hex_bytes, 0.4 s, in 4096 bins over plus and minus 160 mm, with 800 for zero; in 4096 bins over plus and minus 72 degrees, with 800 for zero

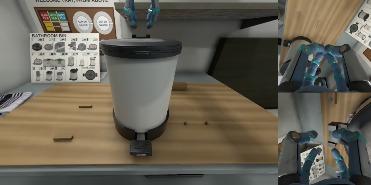R 10 -29 368, 2 89 45, -74 32 -59, 43, tips 0 -27 123, 28 0 123, 0 29 123, -29 0 123. L -271 -114 257, 0 98 22, -94 -7 33, 5, tips 0 9 122, 10 0 122, 0 -10 122, -9 0 122. Base. Head 0 32. Camera 273, 0 52 85, 100 0 0

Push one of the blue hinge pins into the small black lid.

8FB7107F27E882098ED2C8008408017BD8008048007BE804842800804800800800800800800FFF800800800800800800800800800800800800800800800800800
